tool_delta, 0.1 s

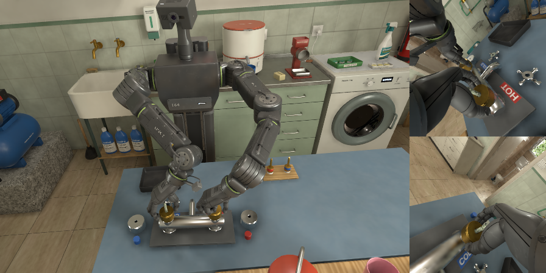R -157 640 514, 0 100 0, -92 0 -39, 48, tips 12 9 105, 20 69 105, 5 70 105, -8 33 55, -18 33 50. L -7 640 515, 0 100 0, 100 0 -7, 49, tips 12 -8 104, 20 -70 105, 5 -69 105, -8 -33 55, -18 -33 50. Base. Camera 735, -3 57 82, 100 6 0

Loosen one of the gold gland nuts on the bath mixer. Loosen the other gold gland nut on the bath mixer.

R500500500500499500499t500500500i500500500m500500500r500501500l500500500 L500500500499500500501t500500500i500500500m499500500l500500500 B500500500
